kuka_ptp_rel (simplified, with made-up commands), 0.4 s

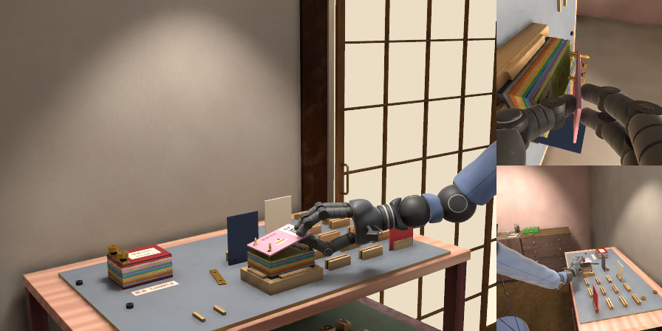R joints 70 119 -119 123 31 15 65, 484 -665 121, 96 25 -15, 12 14 98, 1, tips 0 -14 176, 15 10 178, -15 10 178. Torso joints 617. Base. Camera 377 673 552, 17 -97 -20, -99 -17 -2

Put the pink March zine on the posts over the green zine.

PTP_REL {A1 -0.92, A2 1.12, A3 0.73, A4 0.76, A5 -1.13, A6 -2.34, A7 -0.06}
GRIP(9.4)
SET_thumb({thumb_x 0.0, thumb_y -4.4, thumb_z 0.3})
SET_index({index_x 0.0, index_y 4.3, index_z 0.4})
SET_middle({middle_x 0.0, middle_y 4.2, middle_z 0.1})
